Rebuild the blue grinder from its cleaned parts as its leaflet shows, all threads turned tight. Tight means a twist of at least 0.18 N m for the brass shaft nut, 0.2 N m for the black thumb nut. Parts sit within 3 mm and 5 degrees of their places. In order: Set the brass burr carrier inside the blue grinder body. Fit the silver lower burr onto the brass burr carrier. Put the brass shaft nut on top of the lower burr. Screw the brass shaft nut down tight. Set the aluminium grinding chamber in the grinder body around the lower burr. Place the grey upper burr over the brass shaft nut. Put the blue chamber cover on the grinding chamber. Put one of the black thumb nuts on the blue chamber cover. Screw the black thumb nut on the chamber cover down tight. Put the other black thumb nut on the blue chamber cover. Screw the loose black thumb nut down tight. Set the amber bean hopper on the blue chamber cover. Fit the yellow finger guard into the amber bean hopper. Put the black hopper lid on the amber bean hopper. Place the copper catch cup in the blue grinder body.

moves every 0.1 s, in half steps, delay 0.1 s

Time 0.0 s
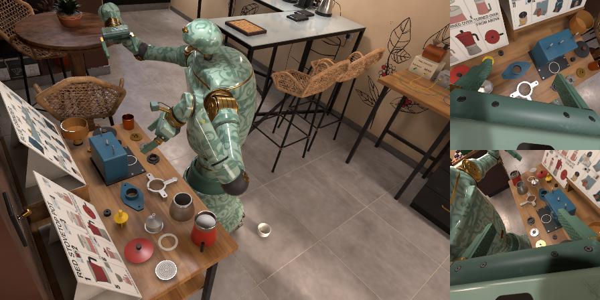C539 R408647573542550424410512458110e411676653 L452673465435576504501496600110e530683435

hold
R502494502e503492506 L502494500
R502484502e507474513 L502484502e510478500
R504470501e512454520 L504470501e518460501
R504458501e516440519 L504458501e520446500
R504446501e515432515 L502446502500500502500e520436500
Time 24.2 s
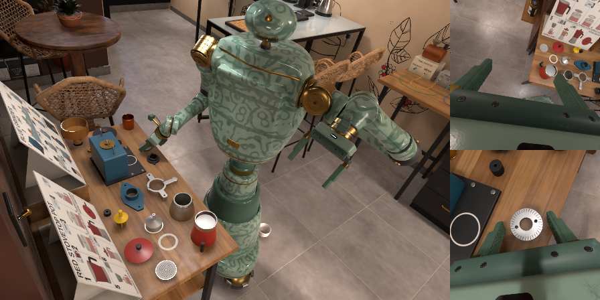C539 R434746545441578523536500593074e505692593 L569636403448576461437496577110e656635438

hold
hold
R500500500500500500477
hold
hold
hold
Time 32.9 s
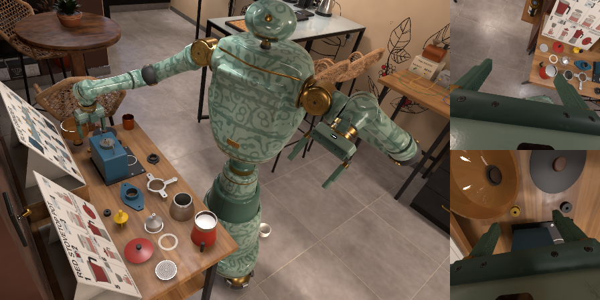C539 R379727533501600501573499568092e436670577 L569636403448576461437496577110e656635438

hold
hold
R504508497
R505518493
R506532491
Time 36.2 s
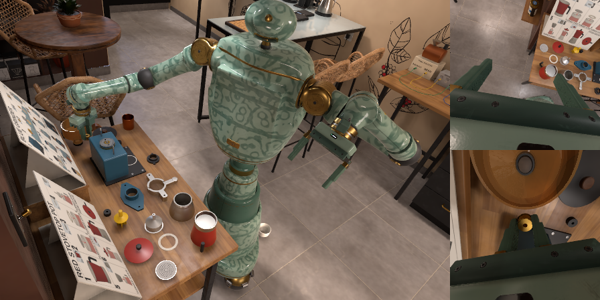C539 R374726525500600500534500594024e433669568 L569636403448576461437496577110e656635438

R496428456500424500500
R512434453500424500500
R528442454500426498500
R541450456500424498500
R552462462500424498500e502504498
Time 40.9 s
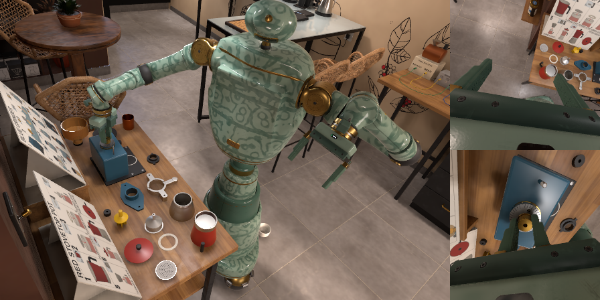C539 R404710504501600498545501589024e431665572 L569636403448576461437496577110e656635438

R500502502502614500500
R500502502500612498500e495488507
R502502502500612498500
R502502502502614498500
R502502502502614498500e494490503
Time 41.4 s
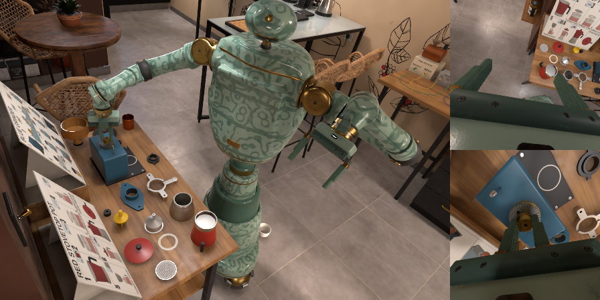C539 R404710504500600497600500507024e430662574 L569636403448576461437496577110e656635438

R502502502500612500500
R502502502500614500500
R502502502500614498500
R500502502500612498500e498494498
R500502500500612498500
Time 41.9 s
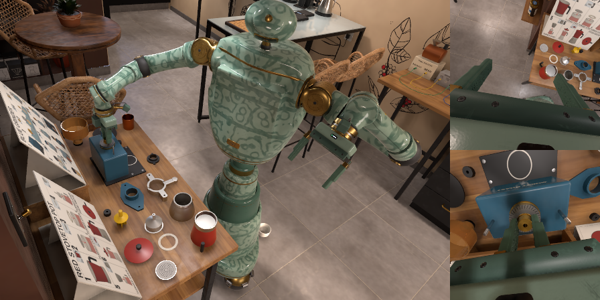C539 R404710504499600498556499417024e428658574 L569636403448576461437496577110e656635438

R500502500500614498500
R500502500500614500500
R500502500500614500500
R500502500500606498500e498498498
R500502502500568498500
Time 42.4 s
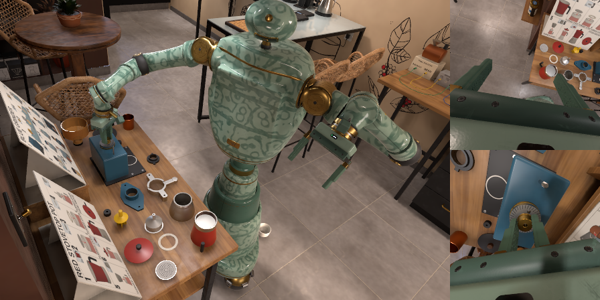C539 R404710504498600499457499410024e427655574 L569636403448576461437496577110e656635438

R500502502500526500500
hold
hold
R500502502500498500511
hold
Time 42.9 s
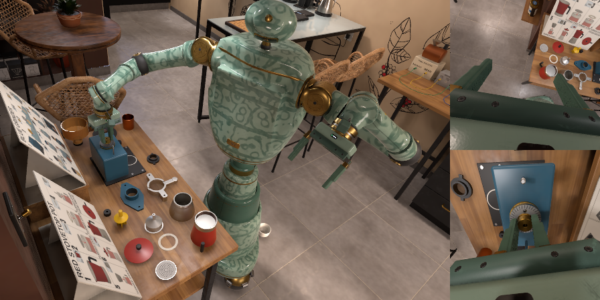C539 R404710503499600499432499427024e426656574 L569636403448576461437496577110e656635438

hold
R500500500
R500500500500492500500
R500498500500452500500
R500498502500408500500
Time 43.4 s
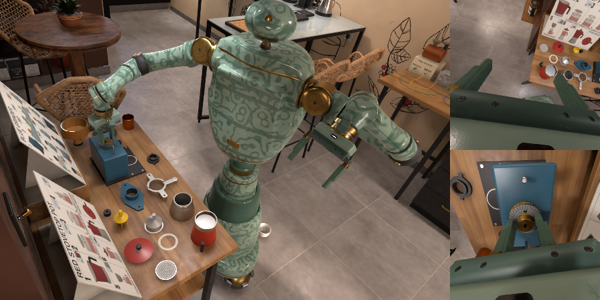C539 R404711504499600499434499425035e427656574 L569636403448576461437496577110e656635438

R500500502500386500500
R500500502500382500500e506514501
R500498502500380500500
R500500502500382500500
R500500502500382500500e505512495
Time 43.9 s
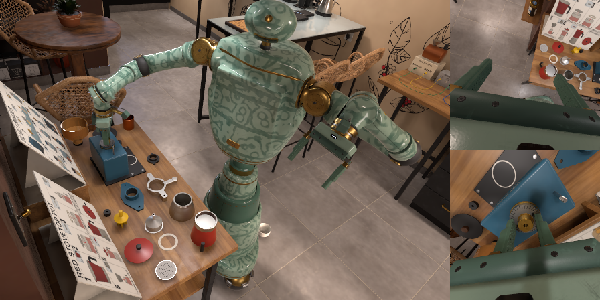C539 R404711504499600498525498403035e428658574 L569636403448576461437496577110e656635438

R500500500500382500500
R500498500500382500500
R498498500500382502500e507516495
R498500500500380502500
R500500500500380500500
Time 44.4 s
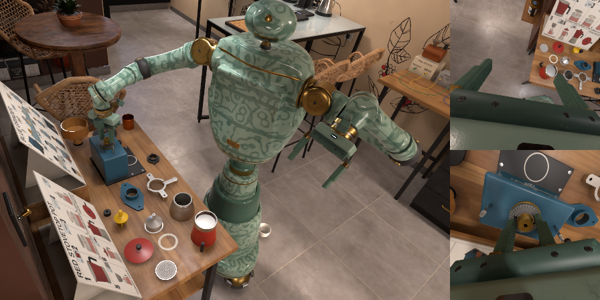C539 R404710504500600498597500476035e429661574 L569636403448576461437496577110e656635438

R500500500502382500500e507516493
R500498500500382502500
R500500500500382502500e509518494
R500498500500380502500
R502500500500382500500e511518492
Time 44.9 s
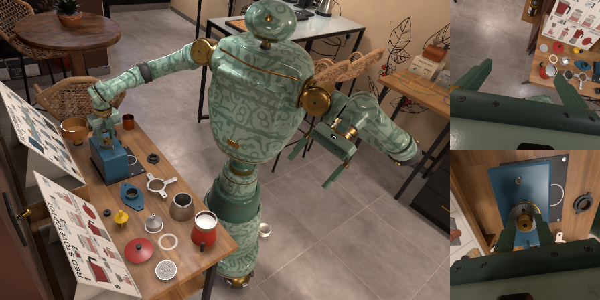C539 R404710504500600499566501575035e431665572 L569636403448576461437496577110e656635438

R500500500500382500500
R500500500500384500500
R500500500500382500500e511518492
R500498500498382500500
R502500500498382500500e513520492
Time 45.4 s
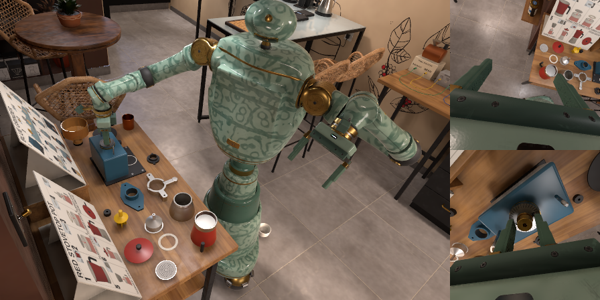C539 R404710504500600499464501593035e433669570 L569636403448576461437496577110e656635438

R500498500500382502500
R500500500500390502500e512518490
R500500500500430500500
R502500502500474500500
hold
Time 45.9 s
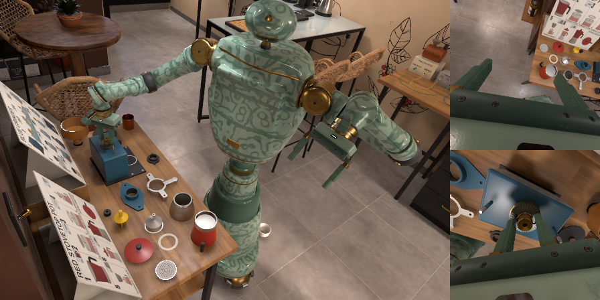C539 R404711504500600499403500526035e436673567 L569636403448576461437496577110e656635438

R500500500500500500500
R500500500
hold
R500498500500500500465
hold
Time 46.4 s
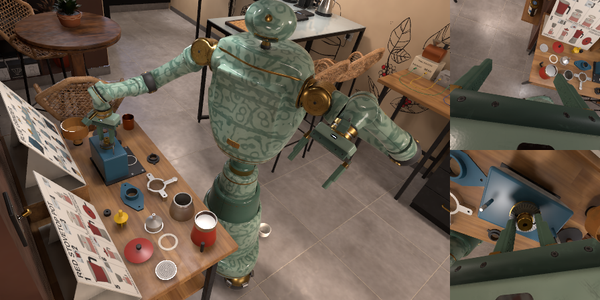C539 R404711504500600499403500523035e436673567 L569636403448576461437496577110e656635438

hold
hold
R500500502500508500500
R500500502500550500500
R500500502500592500500e491488508
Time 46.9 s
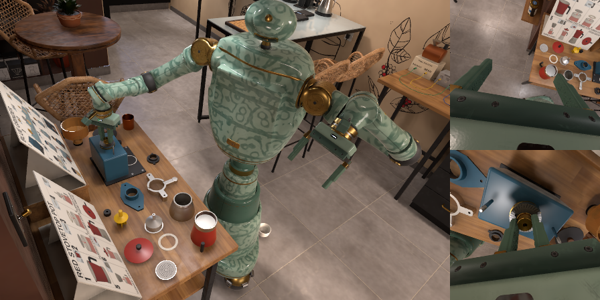C539 R404710504500600499404500529024e436673568 L569636403448576461437496577110e656635438

R500500500500614500500
R500500500500618500500e491486508
R500500502500620500500
R500500502500620500500e491484508
R500500502500620500500
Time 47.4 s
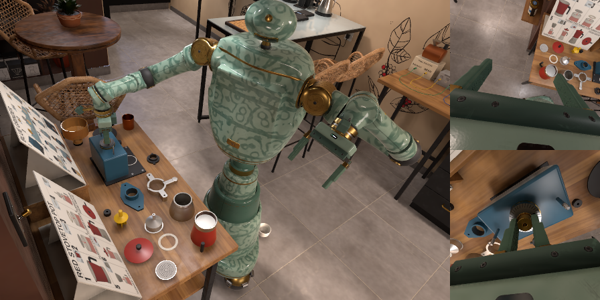C539 R404710504500600499478501597024e433669570 L569636403448576461437496577110e656635438

R500500502500618500500
R500500502500618500500e491486506
R500500502500620500500
R500500502500620498500
R500500502500620498500e493486503
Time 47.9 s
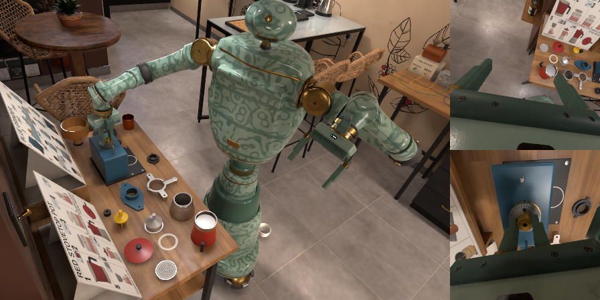C539 R404711504500600499576501565024e431665572 L569636403448576461437496577110e656635438

R500500502500618500500
R500500502502618500500
R500500502500620498500e494488501
R500500502500620500500
R500500502500618500500
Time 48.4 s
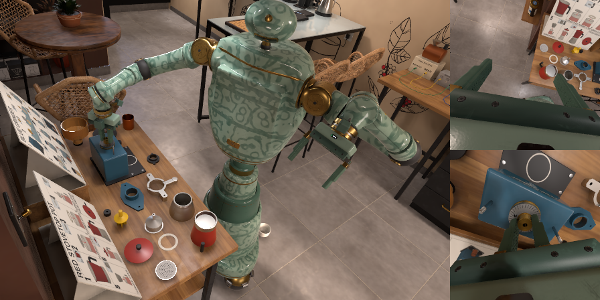C539 R404711504500600499592500462024e429661573 L569636403448576461437496577110e656635438

R500500502500618498500e494488503
R500500502500620498500
R500500502500620500500
R498500502500620500500e496490503
R498500502500618498500
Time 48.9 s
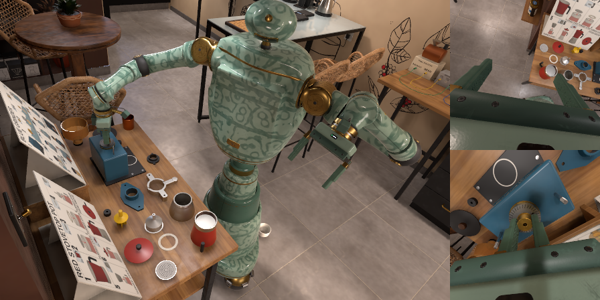C539 R404711504500600499509499400024e427657574 L569636403448576461437496577110e656635438

R498500502500618500500
R498500502500612500500
R498500502500572500500
R499500504500526500500
hold
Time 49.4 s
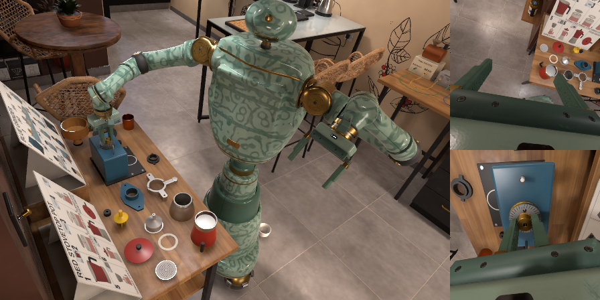C539 R404711504500600499430499428024e426655574 L569636403448576461437496577110e656635438

hold
R498500502500500500511
hold
R500500502500498500500
hold
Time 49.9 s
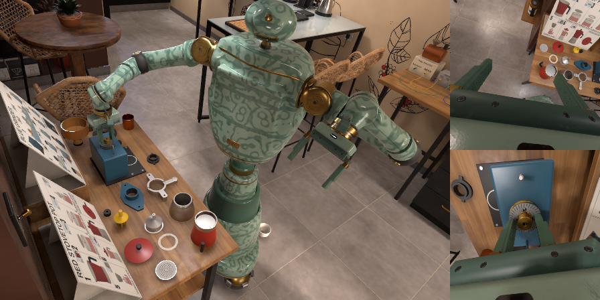C539 R404711504500600499430499429035e426654574 L569636403448576461437496577110e656635438

R502500500500474500500e504510497
R500498500500428500500
R500500500500394500500
R500500500500382500500
R500500500500382500500e506514497
